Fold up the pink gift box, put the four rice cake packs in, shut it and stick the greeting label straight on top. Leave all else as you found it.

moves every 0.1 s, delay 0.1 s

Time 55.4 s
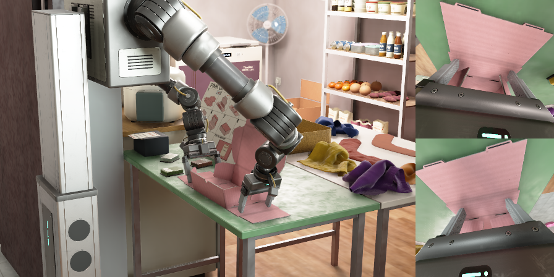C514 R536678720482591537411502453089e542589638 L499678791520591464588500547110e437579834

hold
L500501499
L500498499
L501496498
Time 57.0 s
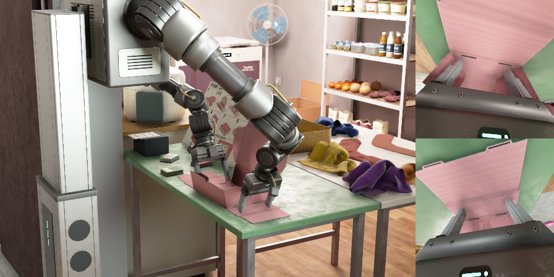C514 R536678720481591537411500453090e542589638 L507676775522590463588498548094e444584827

L504500494
L502501497
L502501498
hold
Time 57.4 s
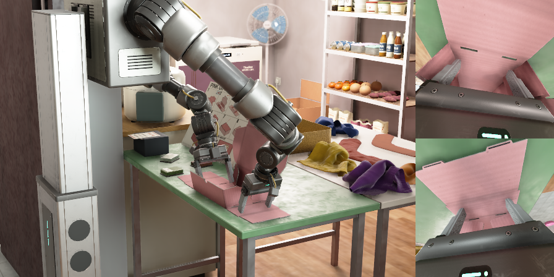C514 R536678720481591537411500453090e542589638 L509676772522590463588498548102e446585825

L501500499
hold
L501500499
hold
L501500500499500500490
L499500504500500500490
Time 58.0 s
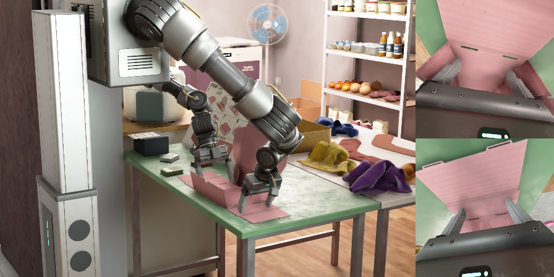C514 R536678720481591537411500453090e542589638 L509676771522590462588498547100e446585825

L496501508500500500490
L492501514500500500488
L490501519500500500478
L490499522502500501500e492491512
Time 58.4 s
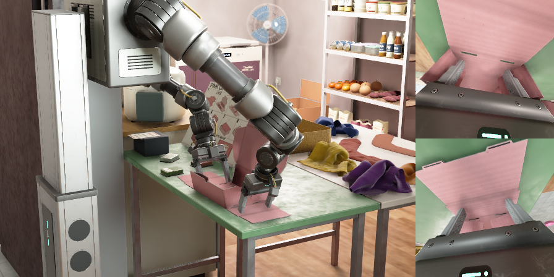C514 R536678720481591537411500453090e542589638 L506676776523590462588498548074e443584828

R501503500500500498497 L490496521504500502490e496489511
R500497500498500497500 L490489520509500506500
R500489502496500496487 L490483519515500509500
R498475506491500494500 L494475512517500509500
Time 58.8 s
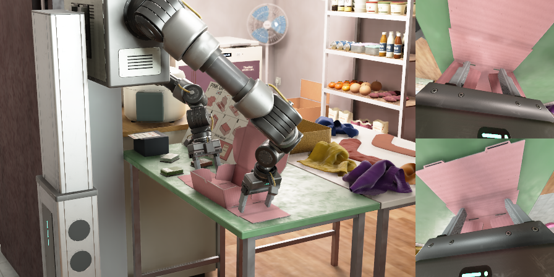C514 R536676720483593534412501453074e543588639 L502672785516595474588498547064e444578832

R496464508485500492490 L498471504516500508500
R494461513481500490500e517477557 L501471500514500507500
R494466516480500489500e515470572 L502476498511500506500
R494476517484500491500e509471566 L504483495509500505500e533485487
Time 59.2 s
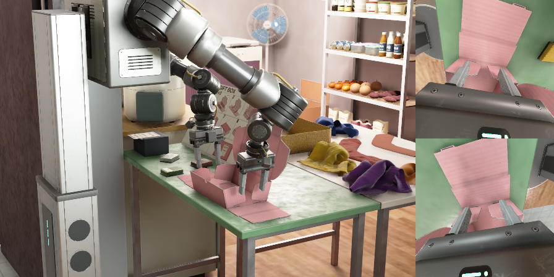C514 R534663724494599515412501453064e548583652 L502662786507599492588497547064e452573831

R494487514490500494500e502477549 L506490490507500504500e533484485
R494494509494500497500e500485532 L506495487505500503500e528487486
R496497505e499490520 L505497488503500502500e519492489
R498499503499500499500 Le510496494
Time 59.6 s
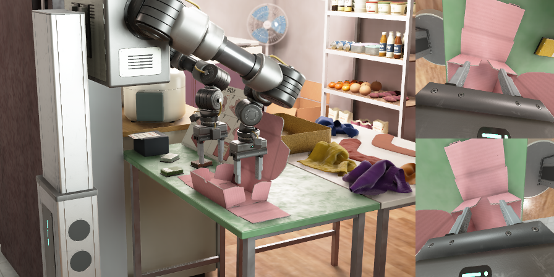C514 R532658729501600501412502453064e550573674 L504658781502600501588498547064e466567825

hold
hold
L500500500
hold
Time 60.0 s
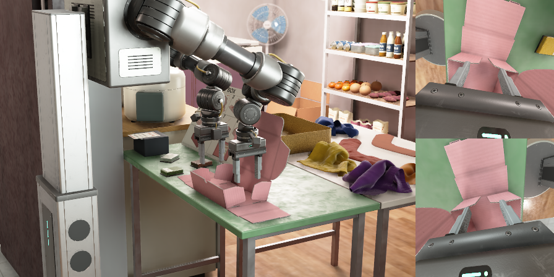C514 R531658730502600501412502453064e550572675 L504658781502600501588498547064e467566824

hold
L500500499
L500500499
hold
